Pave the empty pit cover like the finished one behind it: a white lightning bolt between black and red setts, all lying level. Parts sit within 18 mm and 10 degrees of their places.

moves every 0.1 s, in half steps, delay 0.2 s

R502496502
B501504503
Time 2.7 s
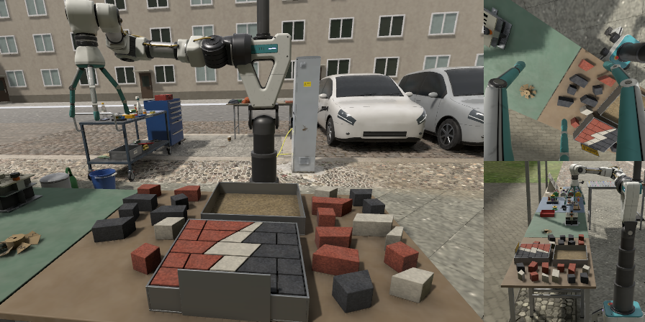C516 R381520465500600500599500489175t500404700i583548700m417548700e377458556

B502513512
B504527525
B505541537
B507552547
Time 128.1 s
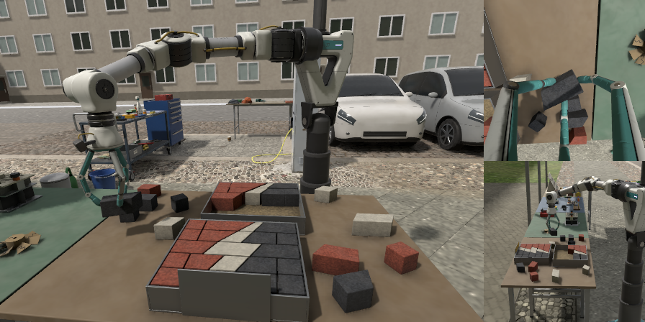C516 R412572412499600500421500561051t500473698i530519699m472516699e446468491

R674490541500392498500
R676492541500390498500e495500533
R678494540502390498500e496500520
R676494541502390498500e499502506
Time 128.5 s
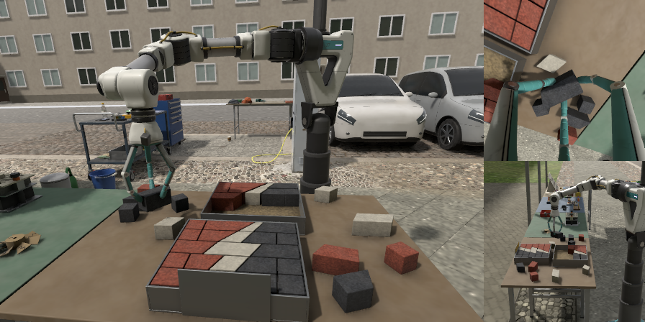C516 R441571419499600499400499502051t500472698i530519699m471516699e442466504

R676494541502390498500e501500492
R676494541502392498500e504502480
R676492541502392500500e507502467
R676492541500390500500e510504455
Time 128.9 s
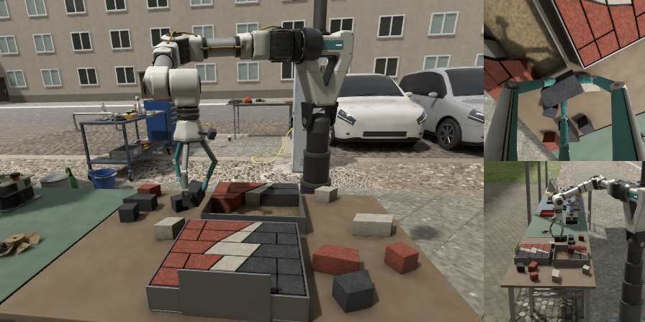C516 R469571425499600500416499445051t500472698i530519699m471515699e442466504

R674492541500390500500
R674496541502390498500t499528491i467479488
R674496541502390500500
R672498541502392500500
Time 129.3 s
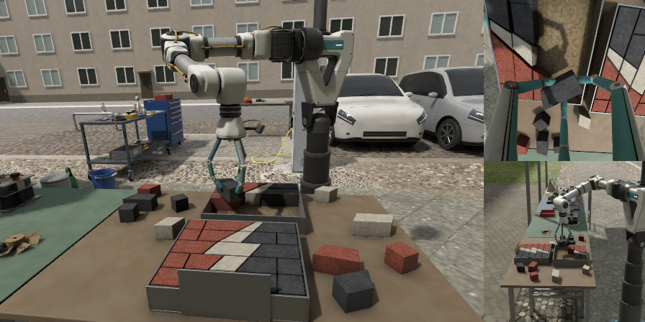C516 R496571431499600499462499407051t500472698i530519699m472516699e444467496

R662500538500400500500
R644504535502410498500
R611504528500430500500t499529491i467480489m539473482e541508420
R578502521500452500500e531502443
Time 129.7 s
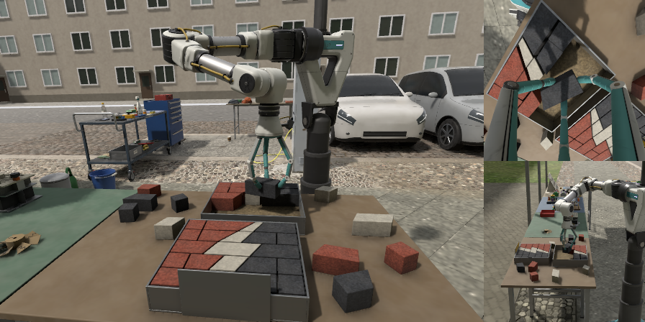C516 R522572436499600500518500402051t500472698i530519699m472515699e451469479

R543498512500472500500e517498470
R521496508e507498489
hold
hold
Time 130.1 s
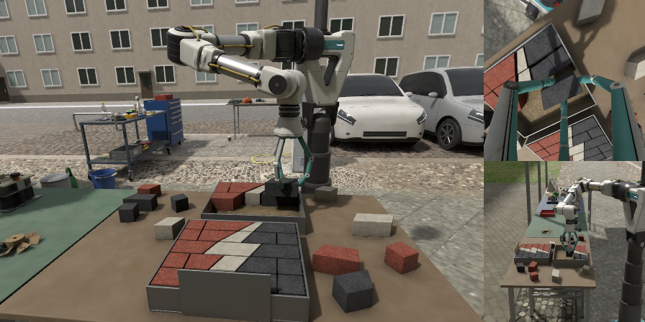C516 R532573438500600500539500408051t500472698i530519699m472515699e455469470

Rt499529491i468480489
hold
R502498502
R504504502500498500500
R506516501t499529491i469481490
R506526501
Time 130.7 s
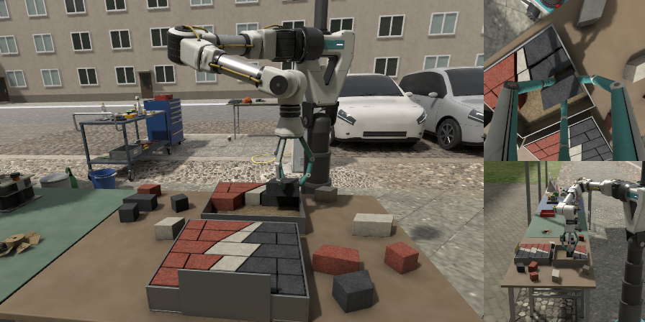C516 R532573438500600500539500408051t500472698i530519699m472516699e456469470

R504534504
R505536506
R505534508
R507526511
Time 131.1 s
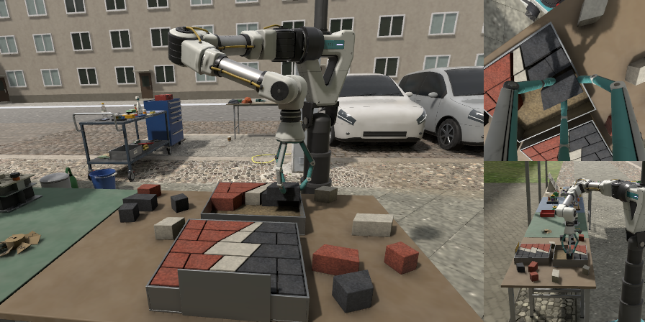C516 R532577438500600500540500408051t500472698i531519699m472516699e457470469

R507516515
R509506515t499529491i470481490
R507500515t499529491m538473482
Rt499529491i470482490m539472482
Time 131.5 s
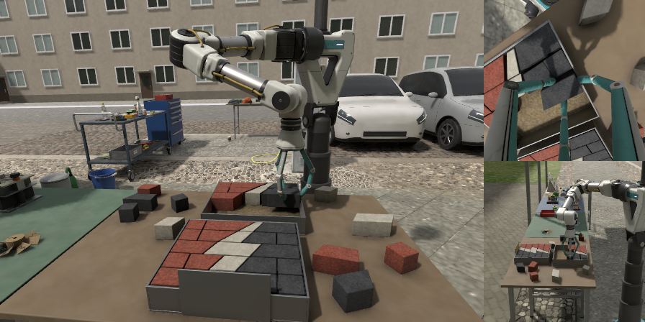C516 R533583439500600500540500408051t500472698i531519699m472516699e458472467

Rt499529491m538472482
Rt499528491
Rt499528492
Rt499529492i471482491
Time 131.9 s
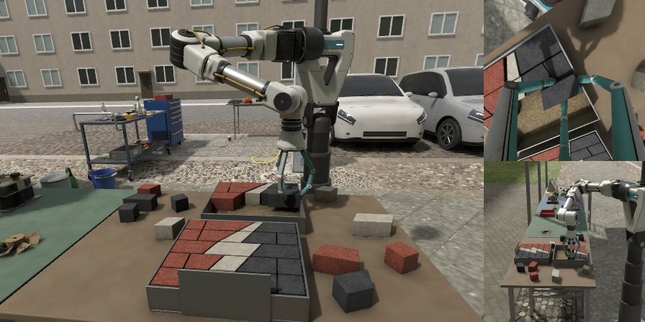C516 R534583441500600500540500408051t500472698i531518699m472516699e458472467

R504498504t499522494i478487494m530479488
Rt500508498i492495498m510493497
Rt500500499i501500500m500501500
Rt500499500i501500500m499501500
R502496502t500498500i502501500m499500500
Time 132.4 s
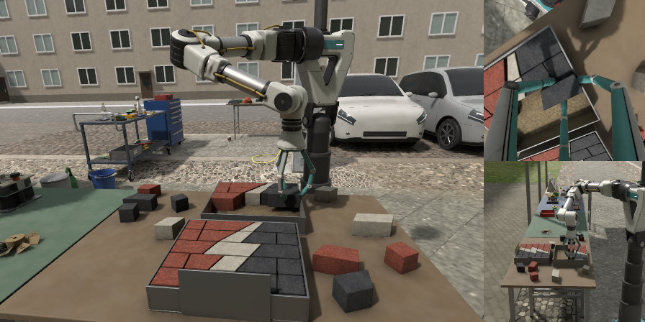C516 R534583441500600500540500409053t500472698i531519699m470517699e458472466

R500490502t500494501i504503500m497501500
R502484502t500487501i509505501m492504500
R514476495500506500500t500483501i513507501m488507500
R529470485500516500500t500481500i516508500m485509500
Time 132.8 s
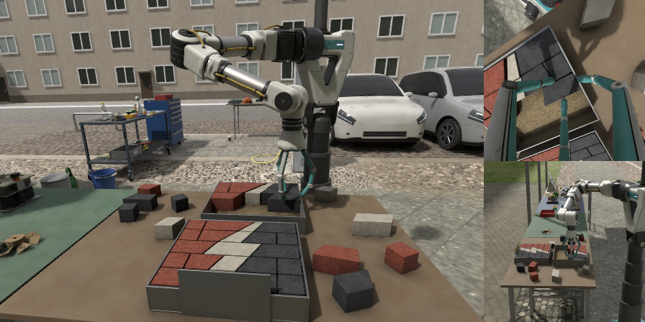C516 R534582441500600500540500408062t500465699i535521699m468518699e458472467

R559474467500534500500t500482500i516509500m485509500e536494451
R590482446500554500500i509505500e567502420
R622490427500572500500i503502500
R643496413498586500500i498499500
